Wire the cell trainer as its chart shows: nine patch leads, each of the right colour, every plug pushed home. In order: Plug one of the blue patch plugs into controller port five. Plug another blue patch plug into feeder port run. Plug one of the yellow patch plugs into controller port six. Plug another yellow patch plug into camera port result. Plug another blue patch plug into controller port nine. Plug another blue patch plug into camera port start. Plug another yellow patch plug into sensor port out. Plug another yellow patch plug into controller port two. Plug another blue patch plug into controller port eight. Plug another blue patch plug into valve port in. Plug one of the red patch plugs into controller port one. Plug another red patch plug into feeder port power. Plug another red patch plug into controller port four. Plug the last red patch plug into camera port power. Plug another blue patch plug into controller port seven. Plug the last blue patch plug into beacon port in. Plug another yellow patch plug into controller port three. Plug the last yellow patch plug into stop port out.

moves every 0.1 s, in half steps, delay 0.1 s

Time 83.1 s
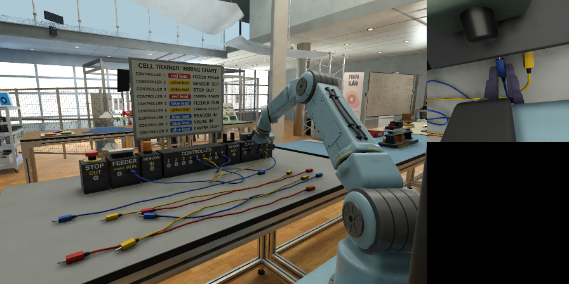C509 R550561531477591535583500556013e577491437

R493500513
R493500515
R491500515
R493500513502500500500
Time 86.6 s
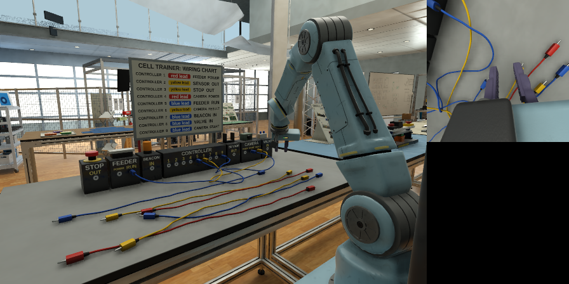C509 R568551493512590543597500474025e564463400

R521534458500536498500
R514536471500536498500
R507532483500530500500
R506524494500522500500
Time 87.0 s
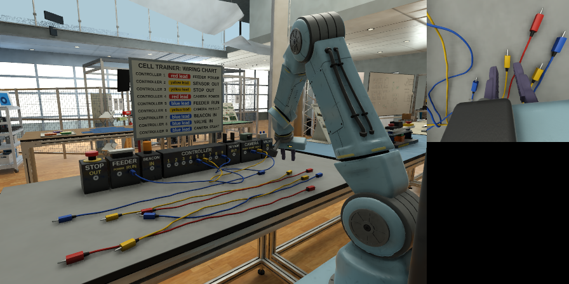C509 R573558483523589539586500449025e557464398

R506514500500514500500
R506512506
R506508506
R504502504
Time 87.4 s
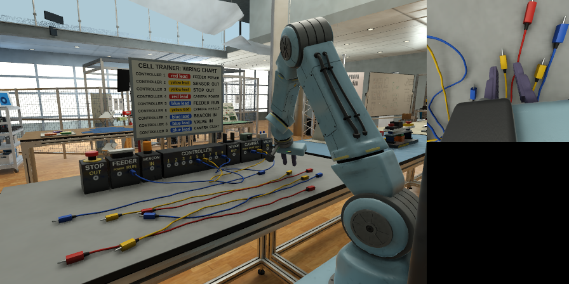C509 R574562483527589536579500439025e554466400

hold
hold
R498508502500504500500
R496520502500506500500
